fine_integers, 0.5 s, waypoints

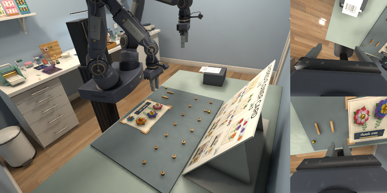R 362 -148 72, 0 -1 -100, -33 -95 1, 25. L 469 162 228, 0 0 -100, 0 -100 0, 110. Base. Camera 653 -888 522, -37 76 -53, 92 36 -13
36171,-14813,7154,30875,-5189,16,2510,46895,16218,22808,-31401,-1,27,11000,0,0,0

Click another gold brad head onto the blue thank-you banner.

39027,-4473,5225,30948,-5192,43,2510,46909,16271,22791,-31403,-2,14,11000,-8,2,0
